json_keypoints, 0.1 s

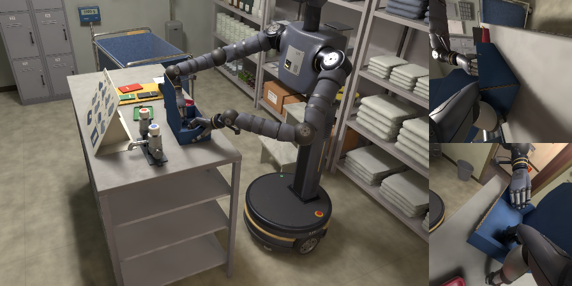R 622 -186 871, 0 -8 -100, 10 99 -8, 83, tips 15 -2 124, 21 96 125, 4 95 125, -13 96 121, -27 97 106. L 647 30 873, 74 -4 -68, 4 100 -1, 13, tips 15 -35 123, 21 -63 124, 4 -63 125, -12 -65 120, -26 -64 108. Base. Camera 1153 1306 1748, -36 -75 -55, -91 42 2
{"right": {"points": [621.9, -176.5, 990.8, 616.6, -237.2, 875.3, 627.3, -135.4, 867.0], "thumb": [15.2, -2.2, 124.3], "index": [21.0, 96.0, 125.2], "middle": [4.0, 95.2, 125.1], "ring": [-12.5, 96.1, 121.4], "little": [-27.3, 96.9, 106.2]}, "left": {"points": [558.7, 34.9, 953.8, 647.6, 47.1, 872.4, 646.3, 13.9, 872.9], "thumb": [15.1, -34.9, 123.2], "index": [20.6, -62.7, 124.4], "middle": [3.5, -63.5, 125.1], "ring": [-11.8, -64.7, 120.4], "little": [-25.8, -64.2, 108.5]}, "base": [0.0, 0.0, 0.000]}

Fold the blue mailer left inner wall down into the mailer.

{"right": {"points": [623.4, -174.9, 981.7, 616.5, -238.6, 867.8, 627.1, -136.1, 857.0], "thumb": [15.3, -1.7, 124.5], "index": [21.0, 96.5, 125.1], "middle": [4.0, 97.1, 126.1], "ring": [-12.5, 95.8, 121.6], "little": [-27.3, 97.1, 106.3]}, "left": {"points": [554.7, 38.2, 935.1, 646.7, 54.9, 856.8, 644.7, 12.2, 857.0], "thumb": [14.5, -27.2, 123.4], "index": [20.6, -64.8, 125.4], "middle": [3.6, -65.7, 125.0], "ring": [-11.8, -65.7, 121.4], "little": [-27.0, -67.8, 109.5]}, "base": [-0.1, 0.0, 0.000]}
